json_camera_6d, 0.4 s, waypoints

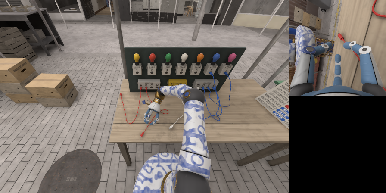R 26 183 799, -41 90 -11, 27 24 93, 35, tips 0 -25 147, 22 13 147, -22 13 147. Base. Head 0 46. Camera 774, 0 -70 -72
{"arm": {"position": [0.026, 0.183, 0.799], "rotation": [-0.869, -0.356, 0.345, 0.272, 0.239, 0.932], "gripper": 0.035, "thumb": [0.000, -0.025, 0.147], "index": [0.022, 0.013, 0.147], "middle": [-0.022, 0.013, 0.147]}, "base": [0.000, 0.000, 0.000], "head": [0.001, 0.799]}

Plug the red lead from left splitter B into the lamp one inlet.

{"arm": {"position": [-0.013, 0.243, 0.788], "rotation": [-0.835, -0.393, 0.384, 0.303, 0.254, 0.918], "gripper": 0.035, "thumb": [0.000, -0.025, 0.147], "index": [0.022, 0.013, 0.147], "middle": [-0.022, 0.013, 0.147]}, "base": [0.000, 0.000, 0.000], "head": [0.001, 0.799]}
